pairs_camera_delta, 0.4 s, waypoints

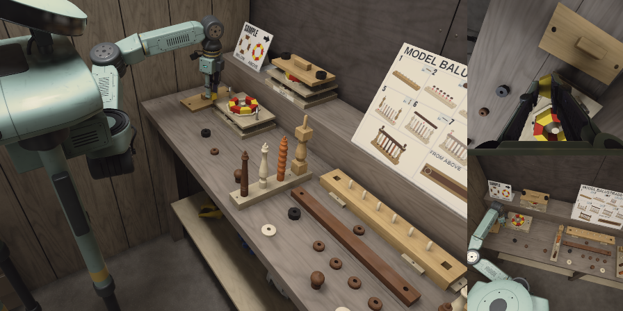R -89 -244 1394, -6 78 62, 45 -53 71, 20. Base. Camera 763, 0 -79 -61

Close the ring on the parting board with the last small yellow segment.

position x=+88 y=-16 z=-4 rotation rx=+0.5 ry=-21.2 rz=-15.9 grip=-20 | base forward=+0 left=+0 turn_left=+0.0
